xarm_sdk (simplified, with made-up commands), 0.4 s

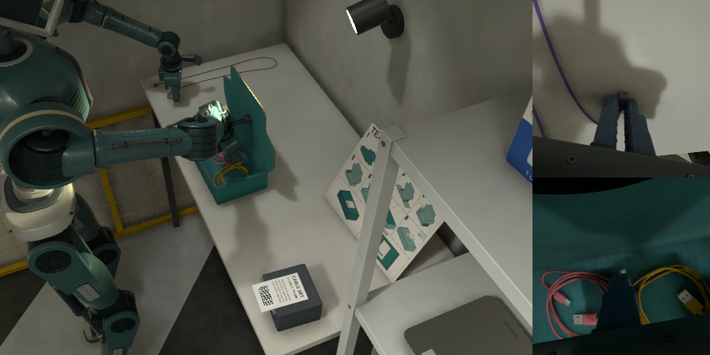R 527 7 846, 33 1 -94, 7 -100 2, 0. L 448 370 833, 0 1 -100, -36 -93 -1, 9. Base. Camera 124 -1141 2072, 27 62 -73, 92 -40 0
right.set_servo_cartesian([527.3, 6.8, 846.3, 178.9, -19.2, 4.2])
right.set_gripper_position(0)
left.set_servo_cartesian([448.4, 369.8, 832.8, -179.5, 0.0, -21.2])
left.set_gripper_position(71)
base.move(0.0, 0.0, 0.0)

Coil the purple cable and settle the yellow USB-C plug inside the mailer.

right.set_servo_cartesian([526.3, 5.0, 855.2, 180.1, -20.3, 0.3])
left.set_servo_cartesian([452.9, 363.9, 833.1, -179.9, -0.7, 32.2])
left.set_gripper_position(2)
base.move(-0.1, 0.0, 0.0)
